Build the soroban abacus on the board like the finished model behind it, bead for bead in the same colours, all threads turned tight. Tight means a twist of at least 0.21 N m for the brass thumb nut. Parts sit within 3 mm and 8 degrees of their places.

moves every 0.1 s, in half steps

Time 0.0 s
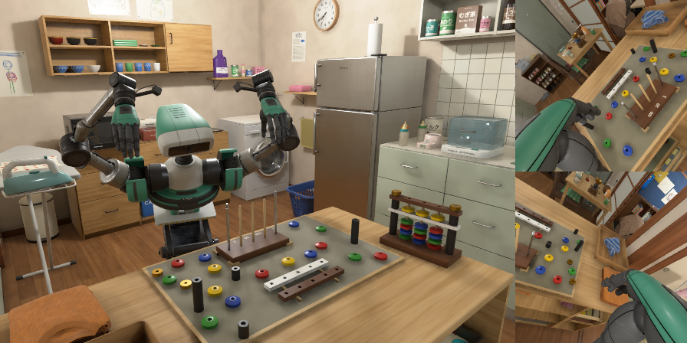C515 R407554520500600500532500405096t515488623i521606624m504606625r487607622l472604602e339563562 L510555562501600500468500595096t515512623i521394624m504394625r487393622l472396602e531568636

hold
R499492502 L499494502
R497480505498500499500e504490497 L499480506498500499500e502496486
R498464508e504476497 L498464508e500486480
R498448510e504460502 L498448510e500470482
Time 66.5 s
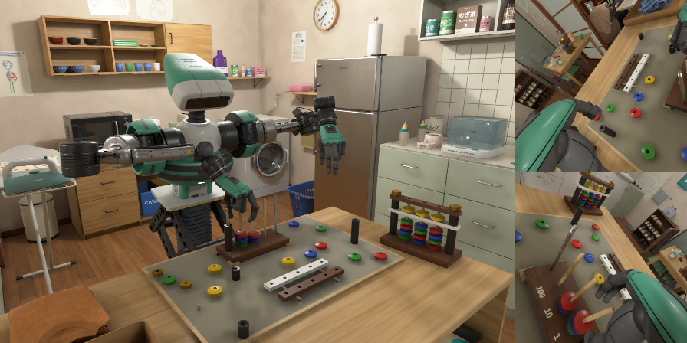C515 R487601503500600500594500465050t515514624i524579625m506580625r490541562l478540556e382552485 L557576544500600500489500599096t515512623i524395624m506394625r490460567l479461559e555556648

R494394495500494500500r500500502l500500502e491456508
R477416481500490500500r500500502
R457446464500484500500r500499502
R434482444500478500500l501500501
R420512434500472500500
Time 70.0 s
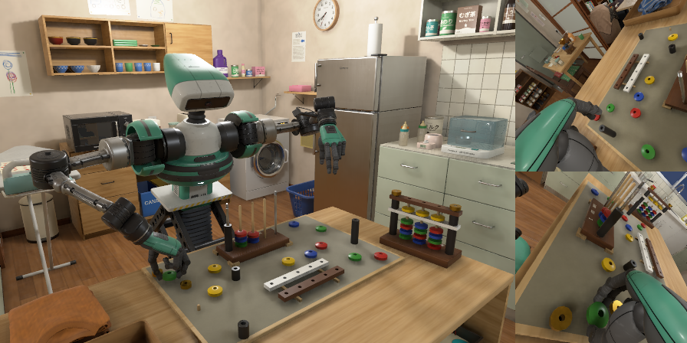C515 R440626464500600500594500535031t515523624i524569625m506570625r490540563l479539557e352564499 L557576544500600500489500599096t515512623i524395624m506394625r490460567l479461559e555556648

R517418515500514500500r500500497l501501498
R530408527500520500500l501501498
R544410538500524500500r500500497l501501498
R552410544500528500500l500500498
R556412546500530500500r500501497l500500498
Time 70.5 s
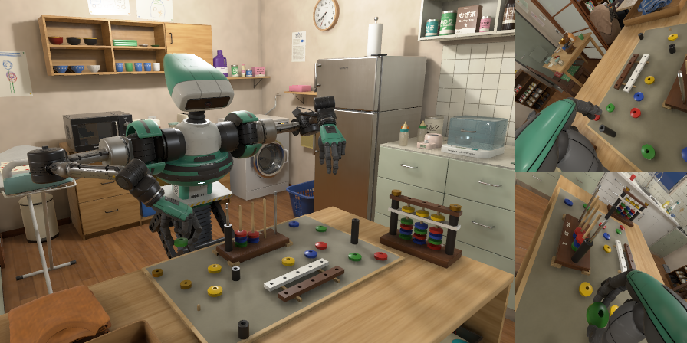C515 R448606471500600500598500519031t515523624i524568625m507570625r490540560l479540554e350561500 L557576544500600500489500599096t515512623i524395624m506394625r490460567l479461559e555556648

R556412549501532498500
R558416550501532498500r500501498l500501498e524474481
R562424553503532500500
R569436558502532501500
R576454566502532501500r500501499l500501499
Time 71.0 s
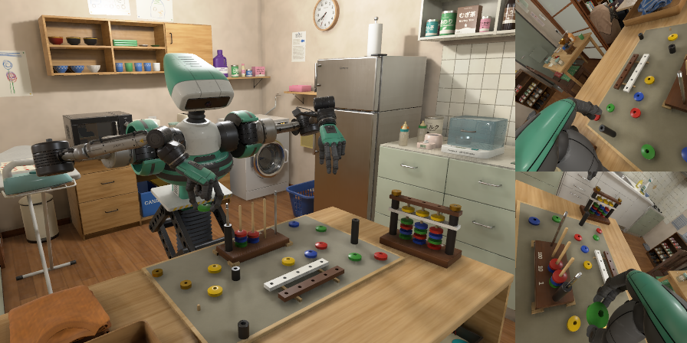C515 R465586485499600500599501489031t515523624i524568625m507570625r490541557l478541552e358555495 L557576544500600500489500599096t515512623i524395624m506394625r490460567l479461559e555556648

R581468569501530498500
R584482572501528498500e579462464
R581494569501526498500r499501499e587462470
R566510559501522498500e578472478
R550524544501516498500e563486485
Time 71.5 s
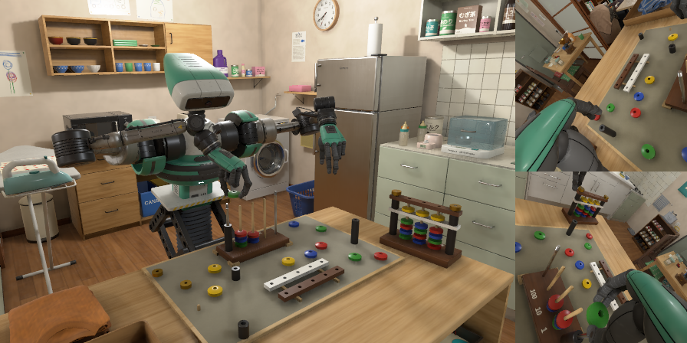C515 R483583500500600500595500469031t515523624i524568625m507570625r490543556l478542551e377546487 L558576544500600500489500599096t515512623i524395624m506394625r490460567l479461559e555556648

R527530525
R510530510500504500500
R499522502
hold
hold
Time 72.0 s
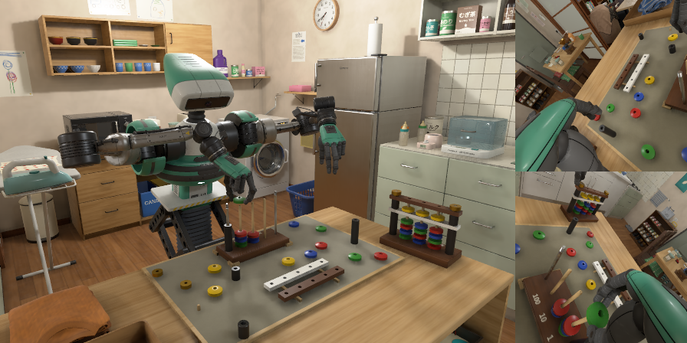C515 R486589503500600500594500465031t515523624i524568625m507570625r489543556l478542551e382547486 L557576544500600500489500599096t515512623i524395624m506394625r490460567l479461559e555556648

hold
R500504500
R498508499
R498510499
R500510500
R500512500
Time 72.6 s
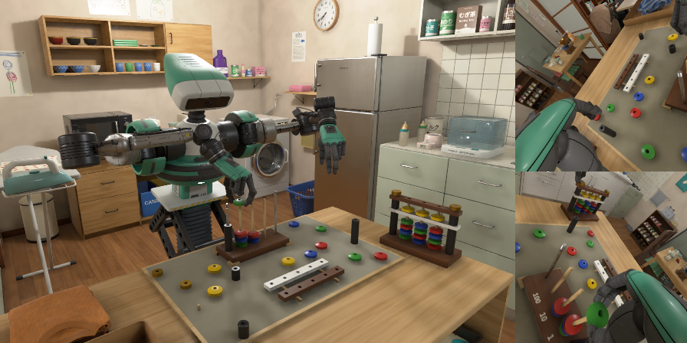C515 R486591503500600500594500465031t515523624i524568625m507570625r489543556l478542551e382548486 L557576544500600500489500599096t515512623i524395624m506394625r490460567l479461559e555556648

R499516502
R499530502
R499550502
R500570500
R500578500e501526496
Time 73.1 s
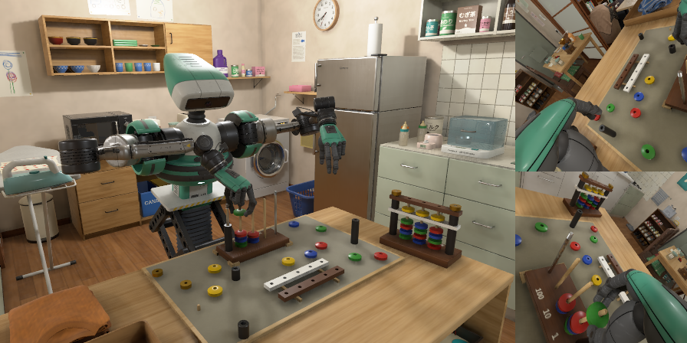C515 R486601503500600500594500465031t515523624i524568625m507570625r489543556l478542551e382552485 L557576544500600500489500599096t515512623i524395624m506394625r490460567l479461559e555556648

R500566500e502520497
R499546502
R500524503
hold
R500500500
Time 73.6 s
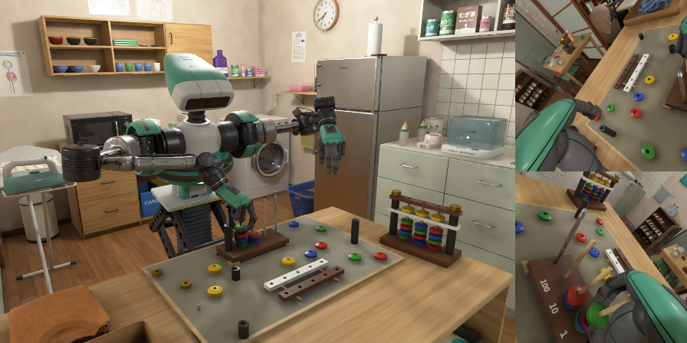C515 R486611503500600500594500465031t515523624i524568625m507570625r489543556l478542551e382555484 L557576544500600500489500599096t515512623i524395624m506394625r490460567l479461559e555556648

hold
hold
R500500500t500507499i500496499m500496499 L504506495t500495501i500509501m500506500
Rt499500500i500499500m500499500 L509512487t500489501i500514501m500511500
Rt500499500i500501500m500501500 L517522477t500489501i500514501m500512500e508494486
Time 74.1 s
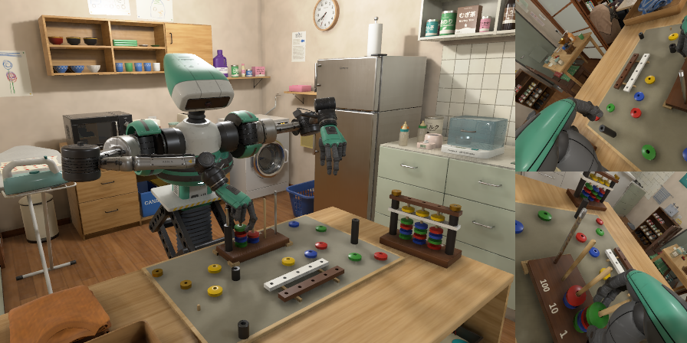C515 R486611503500600500594500465032t514522624i524568625m507570625r489543556l478542551e382555484 L558577543500600500489500599091t515507624i524403626m506399625r490460567l479461559e556556647

Rt500499500i500502500m500502500 L521528468t500487500i500511500m500512500
Rt501499500i500503500m500503500 L526534462t500488500i500511500m500512500
R500498500t500498500i500503500m500503500 L529540457t500487500i500511500m500512500
R500484500t500495500i500507500m500506500r500500503l500499503 L533542455t500487500i500511500m500512500
R500462500t500496500m500504500r500499504 L533542455t500488500i500505500m500512500
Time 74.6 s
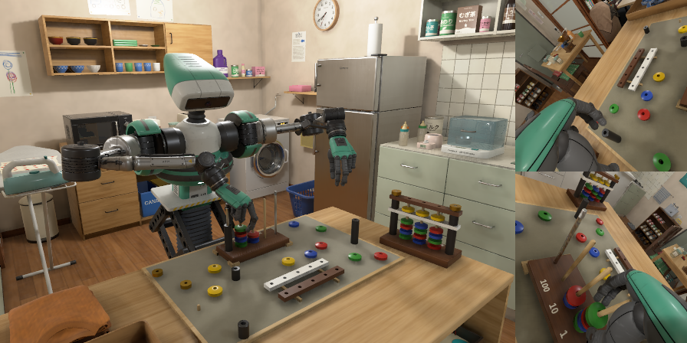C515 R486611503500600500594500465039t514519624i524573626m507574626r489543556l478542551e382555485 L565586534500600500489500599054t515488624i524421626m506418625r490460567l479461559e558556640

R498428499r500498507l501498506 L532542457t500496500i500505500m500505500
R498402499l500499503 L530542455t500498500i500503500m500505500
R498388496r500501504l500500503e497456508 L530542455t500502500i500501500m500501500
R494394488r500500502l500500502e494460508 L530542455t500493499i500504499m500505499r500500498
R483424465500502500500i499500500r500500502e477478511 L530542460t500499500i500501500m500501500r500500499
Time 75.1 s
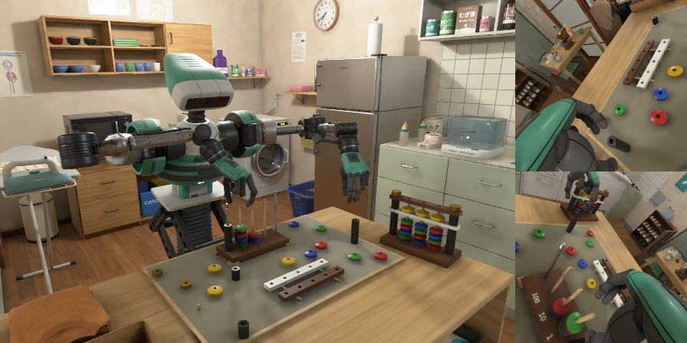C515 R486588502500600500594500465046t515516624i524577625m507577626r490542564l478540557e381547486 L573597522500600500489500599042t515483624i524426625m506426625r490460566l479461559e560558629

R470460436r500499502e459498512 L526542465500500500500t500495500i500503500m500502500
R458492409500504500500l501500501e446516512 L515538476t500501500i500499500m501499500r500500501
R453510396 L507534488
R449526393500504500500 L501528498t500501500m500499500
R449532393l500499501 L500522500
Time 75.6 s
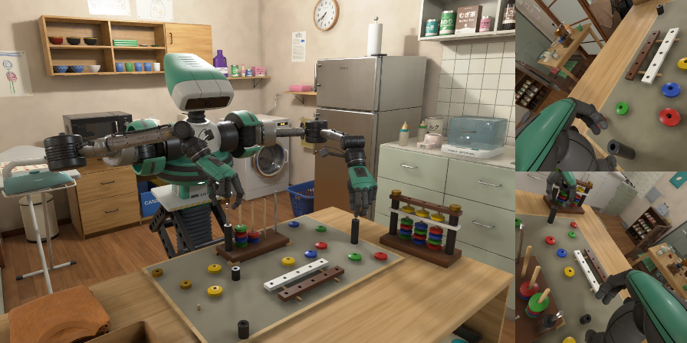C515 R477585484500600500593500463046t515516624i523577625m507577626r490541566l479540559e369550489 L576606517500600501489499599039t515480624i524427625m507427625r490460566l479461559e560561624

R451536394499504502500
R451538394499504502500 L500504500
R454538401
R458538409498502499500l501500500
R472536437498502499500
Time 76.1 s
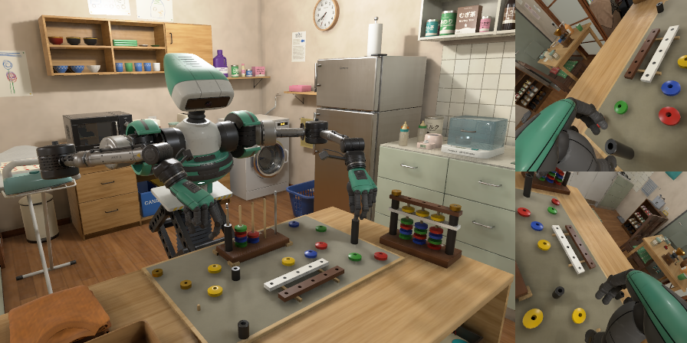C515 R465595456500600501592500461046t515516624i523577625m507577626r490541566l478539559e363556492 L576608517500600500489500599039t515480624i524426625m506426625r490460566l479461559e560561624

R483534465
R494522488e496498502
hold
hold
hold
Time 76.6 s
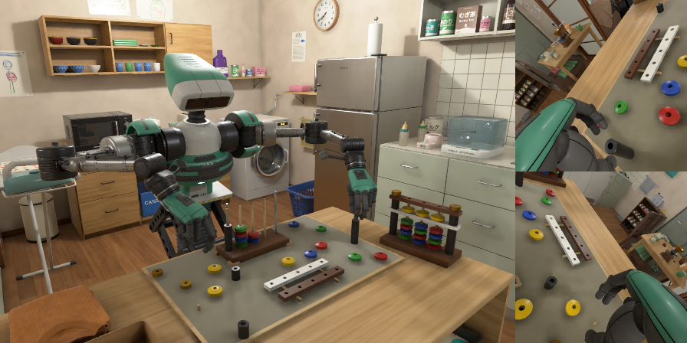C515 R462600451500600500592500460046t515516624i523577625m507577626r490541566l479539559e362557492 L576608517500600500489500599039t515480624i524426625m506426625r490460566l479461559e560561624

hold
L500518500t500495500i500504500m500505500e499498504
L502534501
L500540503i500504500
L502530501t500496500i500504500m500505500
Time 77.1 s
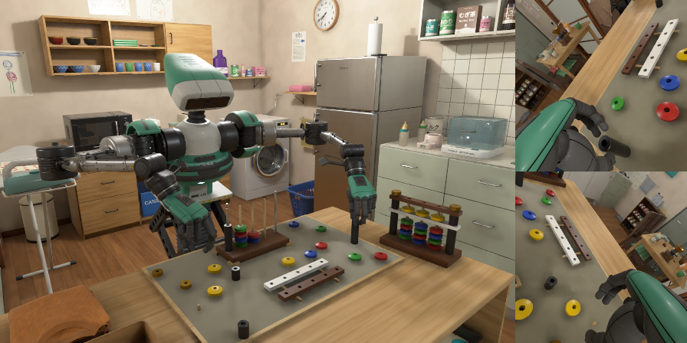C515 R463600451500600500592500460046t515516624i523577625m507577626r490541566l479539559e362557492 L577613517500600500489500599031t515476624i524430625m506431625r490460566l479461559e560562624

L500518500t500497500i500504500m500505500
Lt500497500i500504500
Lt500496500i500504500m500505500
Li500504500m500505500
Lt500496500i500504500m500505500
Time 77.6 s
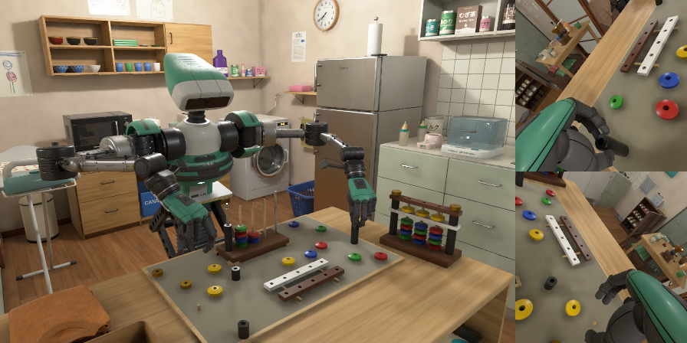C515 R463599452500600500592500460046t515516624i523577625m507577626r490541566l479539559e362557492 L577615517500600500489500599020t516472624i524437625m506438626r490460566l479461559e560562624

Lt499501500i500504500m500499500
Li500504500
L499498502i500503500
L499488502t501492499i499501500m500505499r500500499
L500476500t502487497i499502499m500507498r500500497l500500497
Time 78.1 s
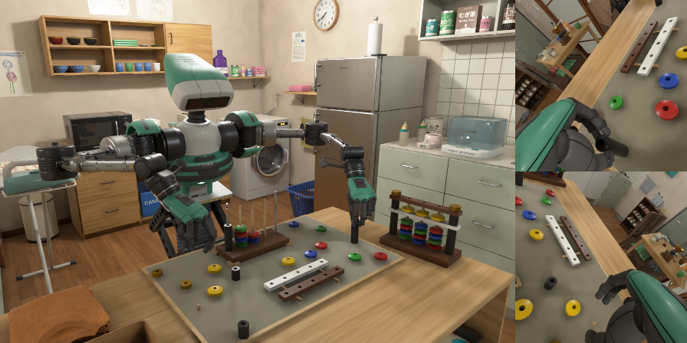C515 R463600451500600500592500460046t515516624i523577625m507577626r490541566l479539559e362557492 L577614517500600500489500599019t515472625i524439626m506438625r490460566l479461559e560562624

L500464500t501490498i499501499m500505499l501500497
L493458500i499504498m500505498r500500497
L468448503t500491498i499505498r500500497l501499498
L441438506500498500500t500490497m500506497r500500497l500500498
L416432510500496500500r500500497l500500498
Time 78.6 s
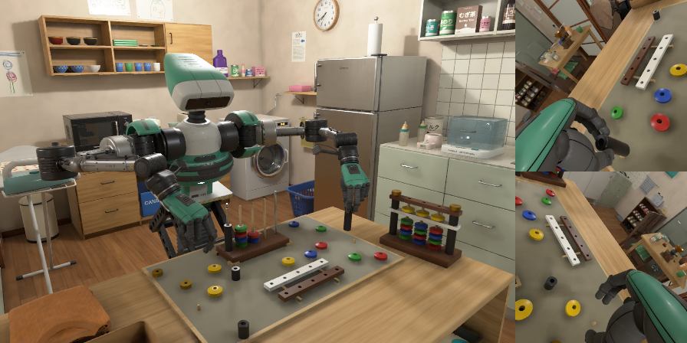C515 R463600451500600500592500460046t515516624i523577625m507577626r490541566l479539559e362557492 L571604518500600500489500599017t516471624i523439625m506438625r491460561l479460555e560559626

L404432509500496500500t501488497i500505499m500506498r500500497l500500498e498472513
L398434510500496500500t501486496i499506498m500507497l500499498
L398432510500496500500r500499497l500499498
L398432510502496501500i499507498l500499498
L398432510502496501500
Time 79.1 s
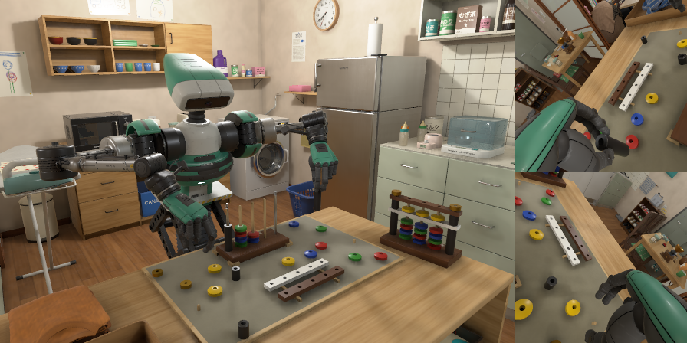C515 R463600452500600500592500460046t515516624i523577625m507577626r490541566l479539559e362557492 L544585520500600500484500599017t516470624i524439625m507439625r491460557l479459552e560553627

L398432510502496501500i499506498r499499499l500499499
L398432510500496500500
L400434508e492458464
L404438509502498501500r500498499e490454463
L421452509502498501500
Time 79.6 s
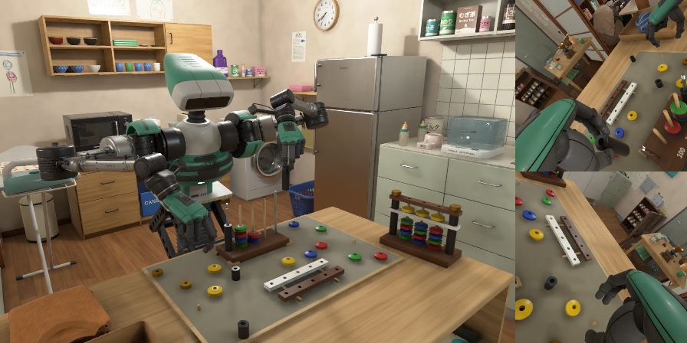C515 R463599452500600500592500460046t515516624i523577625m507577626r490541566l479539559e362557492 L522570523500600500482500598017t516470624i523439625m507439625r490459556l478458551e558544619

L440470508
R500498500 L466496502499498502500
L484518501
L497520500
hold
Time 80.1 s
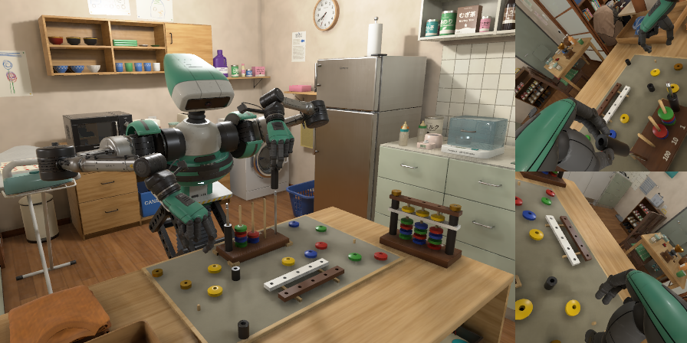C515 R463599451500600500592500460046t515516624i523577625m507577626r490541566l479539559e362557492 L513570523500600500480500598017t516470624i523439625m507439625r490457556l478458551e558542616

L500500500
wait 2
L500502500501500498500
L501504498502500497500
L501508498504500495500
L500510500
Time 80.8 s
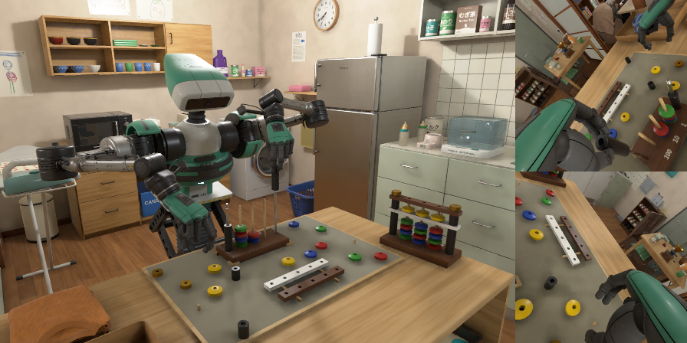C515 R462599451500600500592500460046t515516624i523577625m507577626r490541566l479539559e362557492 L513571523502600501480499598017t516470624i523439625m507439625r490457556l478458551e557542615

L500510500
L500510500
L500510500
L499510502
L500510500
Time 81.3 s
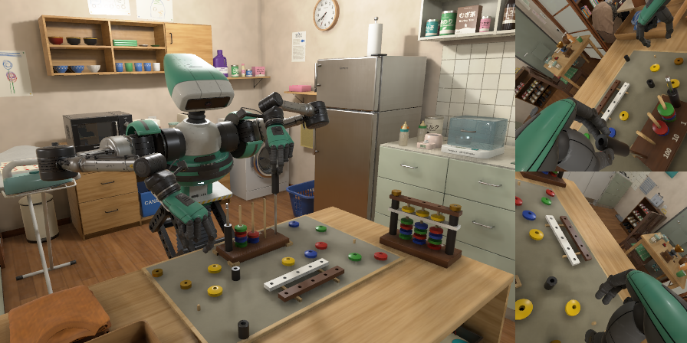C515 R463599451500600500592500460046t515516624i523577625m507577626r490541566l479539559e362557492 L513574523502600501480499598017t516470624i523439625m507439625r490457556l478458551e558542615

L500510500
L500510500
L499508502
L499506502
hold
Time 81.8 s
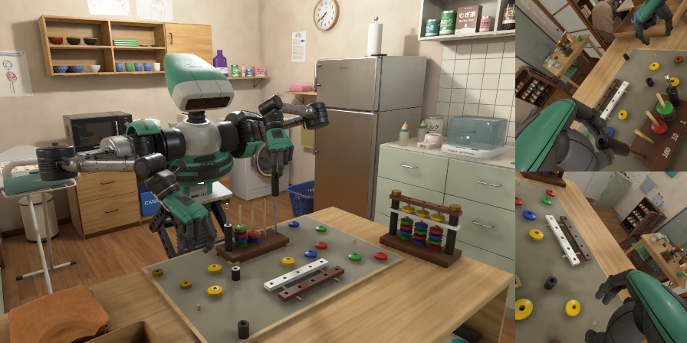C515 R462599451500600500592500460046t515516624i523577625m507577626r490541566l479539559e362557492 L513576523502600501480499598017t516470624i523439625m507439625r490457556l478458551e558543615

L500502500
L500500500
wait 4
L499498502
hold
hold
hold
L500516500
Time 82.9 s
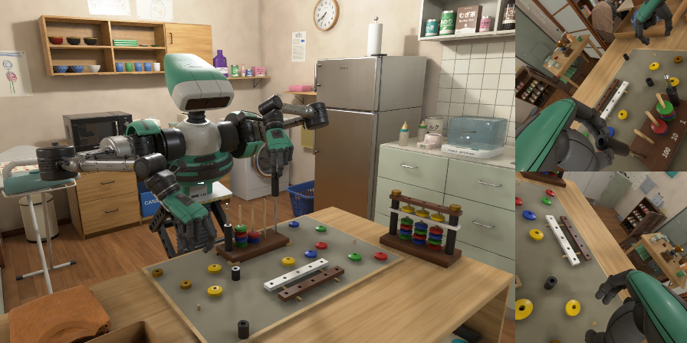C515 R462599451500600500592500460046t515516624i523577625m507577626r490541566l479539559e362557492 L513576523502600501480499598017t516470624i523439625m507439625r490457556l478458551e558544615

L500534500
L500560500e505516506
L501578498t500486496i500505499m499508497
L500592500
L500594500
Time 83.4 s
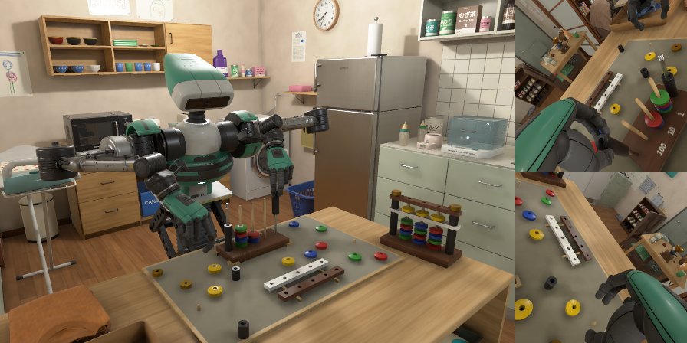C515 R462599451500600500592500460046t515516624i523577625m507577626r490541566l479539559e362557492 L513594523502600502481499598017t516470624i524439625m506439625r490457556l478458551e559549615

L500586500
L500574500
L499556502e501518498
L499536502e502510501
L500516500e500502500
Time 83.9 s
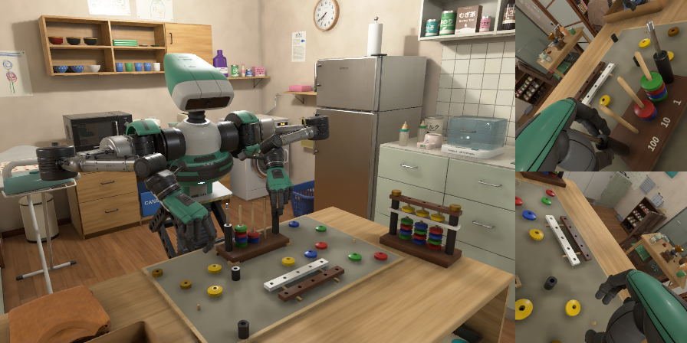C515 R463599451500600500592500460046t515516624i523577625m507577626r490541566l479539559e362557492 L513608523502600501481499598017t515470624i524439625m506439625r490457556l478458551e560555615

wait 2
L500500500
hold
Lt500493498i499503499m500504498
L500500500t500499500i500501500m500501500
Lt500501500i500499500m500499500
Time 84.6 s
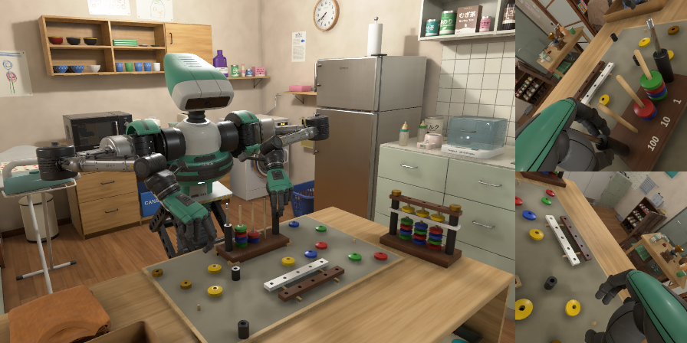C515 R462600451500600500592500460046t515516624i523577625m507577626r490541566l479539559e362557492 L513609523502600501481499598017t515471624i524439625m506438625r490457556l478458551e560555615

Lt500501500i500498500m500498500
Lt500502500i500497500m500498500
Lt500502500i500497500m500497500
L500492500t500508500i500490500m500491500r500500503l500502502
L499478502t500513500i500486500m500486500r500501504l501502503
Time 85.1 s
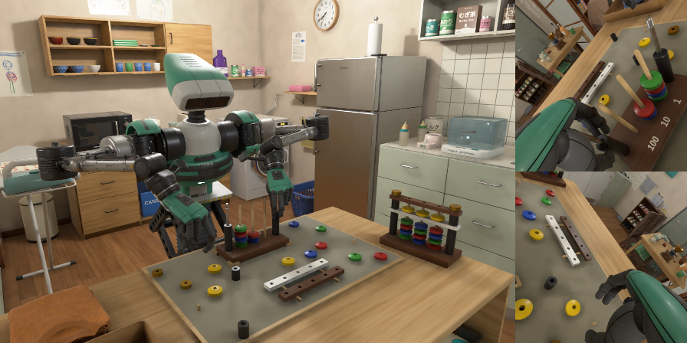C515 R463599451500600500592500460046t515516624i523577625m507577626r490541566l479539559e362557492 L513609523502600501481499598026t515475624i524434626m506434626r490457556l478459551e560555615

L500450500t500511500i499487500m500487500r500502507l501502506
L500422500l500500504
L500406500r500500503l500500502
L499404502i500499500r500500502l500500502e494460501
L507422498r500500502l501501503
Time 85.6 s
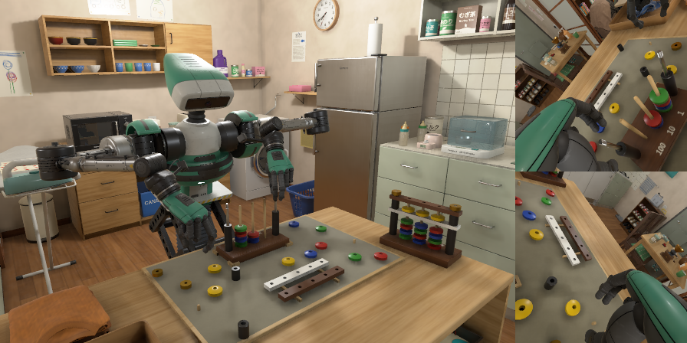C515 R462599451500600500592500460046t515516624i523577625m507577626r490541566l479539559e362557492 L513591523502600501480499598050t515486624i523421626m506421626r490459563l478460557e559549616

L522452491r500501503
L546490482502502501500
L570518472
L586536464499502502500
L593544462499502502500
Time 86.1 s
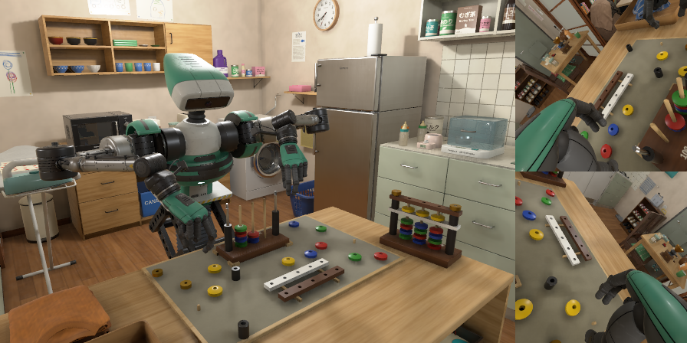C515 R462599451500600500592500460046t515516624i523577625m507577626r490541566l479539559e362557492 L526588518501600502482499598050t515486624i524421626m506421626r490460566l479461560e559550617

L597546460500504500500e503520502
L597544460498504499500
L597544460497504500500
L596546461497504500500
L597544460
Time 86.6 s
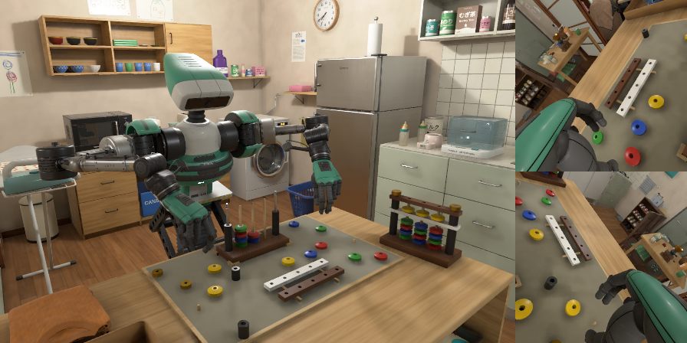C515 R462599451500600500592500460046t515516624i523577625m507577626r490541566l479539559e362557492 L547598509500600501485499599050t515486624i524421626m506421626r490460566l479461560e560555615

L595544458498504499500
L595544458e495516459
L595544458497504500500
L595542458497504500500
L594544460
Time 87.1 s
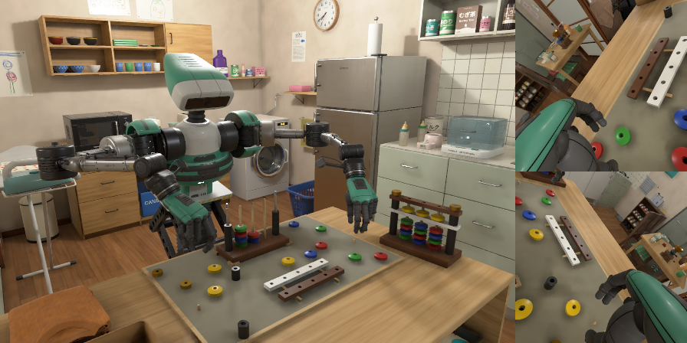C515 R462599451500600500592500460046t515516624i523577625m507577626r490541566l479539559e362557492 L571609498500600501488499599050t515486624i524421626m506421626r490460566l479461560e559561605

L587544462498502499500
L573546469498502499500
L548546478
L523542489
L505530496
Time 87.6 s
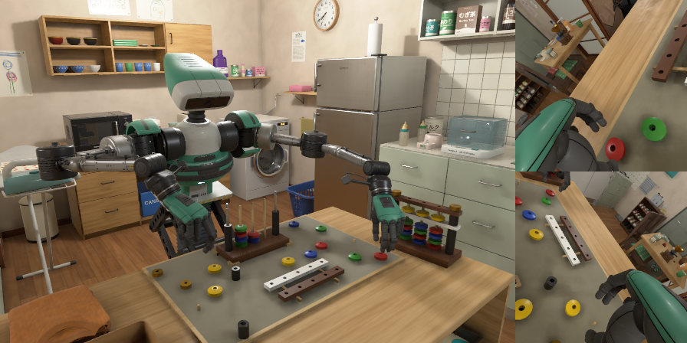C515 R463600451500600500592500460046t515516624i523577625m507577626r490541566l479539559e362557492 L589622491500600500490500599050t515486624i524421626m506421626r490460566l479461560e554568591

L498514499
L498502499500500500500
hold
hold
L500514503t500497500i500503500m500503500
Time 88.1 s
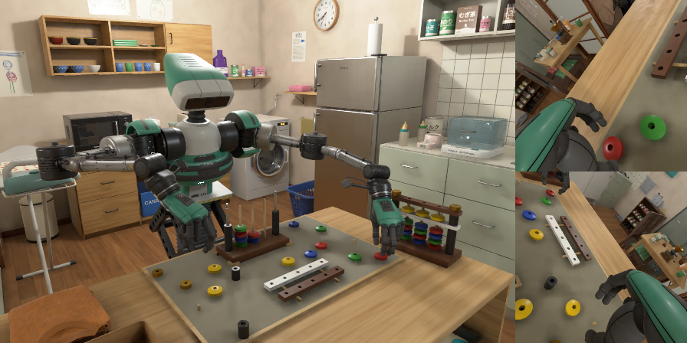C515 R462599451500600500592500460046t515516624i523577625m507577626r490541566l479539559e362557492 L589624491500600500490500599050t515486624i524421626m506421626r490460566l479461560e553569590

L502530507t500495500i500505500m500505500
L502538507t500495500i500505500m500505500
L500528503t500495500i500505500m500506500
L500516500t500496500i500505500m500505500
L500506500t500496500i500506500m500506500
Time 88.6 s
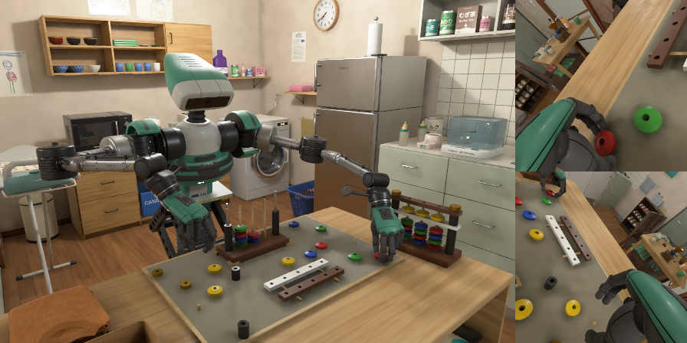C515 R463600451500600500592500460046t515516624i523577625m507577626r490541566l479539559e362557492 L590631492500600500490500599037t515480625i524428626m506428626r490460566l479461560e553572591

Lt500496500i500506500m500506500
Lt499500500i500506500m500501500
Lt500497499i500501499m500502499
L499496502t500491498i499503499m500504498r500500498l500499499
L499482502t501484497i499504499m500506498r500500497l500500497e505486504
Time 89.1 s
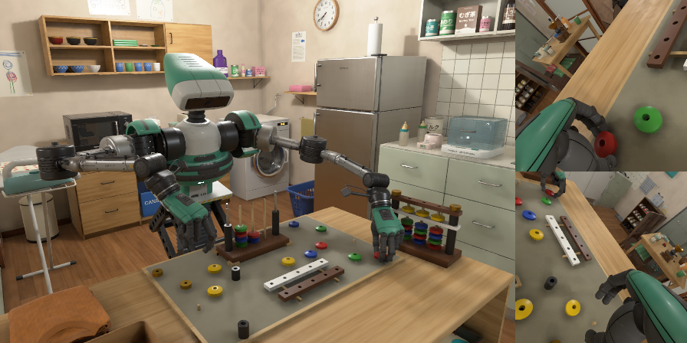C515 R462600451500600500592500460046t515516624i523577625m507577626r490541566l479539559e362557492 L590631492500600500490500599033t515479624i524432625m506431625r490460566l479461559e553572591

L494464501t501484497i499507499m500507498l501500497e507476510
L472446507r500500497l501500497
L444438516i499508498m500508497r500500497l501499497
L422432525500502500500
L410432528r500500497l500500498
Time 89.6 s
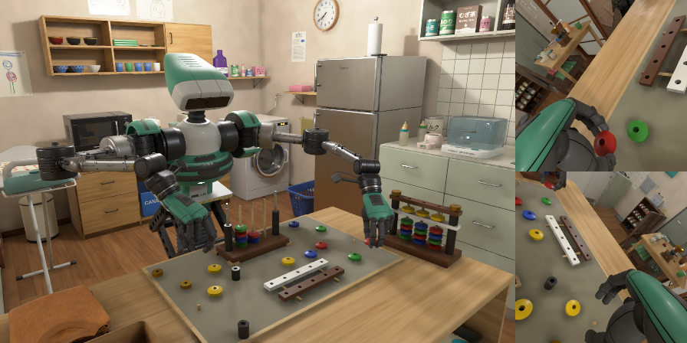C515 R463599451500600500592500460046t515516624i523577625m507577626r490541566l479539559e362557492 L580618494500600500490500600031t515477624i524432626m506431625r490460561l479460555e557565599

L403434528r500500497l500500498
L401434529502502501500e510464544
L401434529e506464539
L403432528502504501500r499499498l500499498e503468530
L403434528e502474521
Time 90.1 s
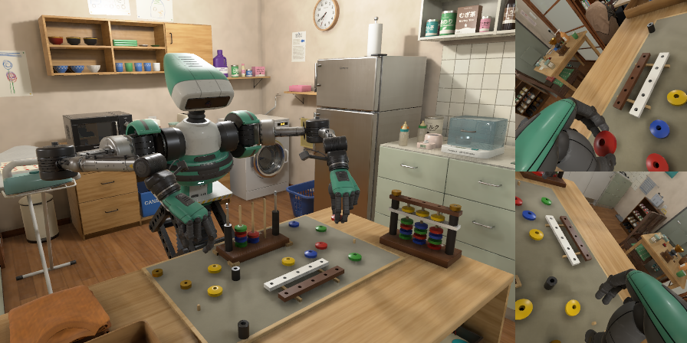C515 R462599451500600500592500460046t515516624i523577625m507577626r490541566l479539559e362557492 L556602501500600500492500600031t515478624i524432626m506432625r490460558l479460552e560557610

L403434528e500470517
L401438529502502501500
L397440529r500498499l500499499
L393452531500502500500
L390462531500502500500
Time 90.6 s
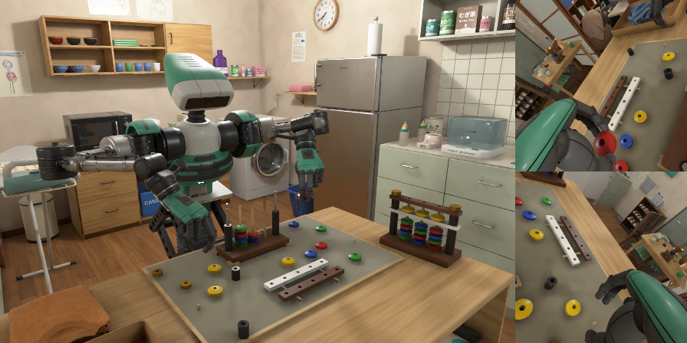C515 R462599452500600500592500460046t515516624i523577625m507577626r490541566l479539559e362556492 L534589508500600500493500600031t515478624i524432626m506432625r490458556l478459551e559550613

L387476531
L390486531502502501500e493474480
L403500528
L423510523502502501500
L455520514
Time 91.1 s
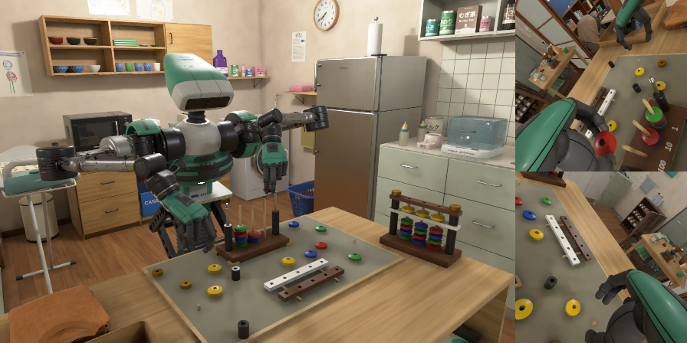C515 R462599451500600500592500460046t515516624i523577625m507577626r490541566l479539559e362557492 L506586516500600500495500600031t515478624i524432626m506432625r490457556l478458550e558545608

L484526505
L497522500
hold
hold
hold
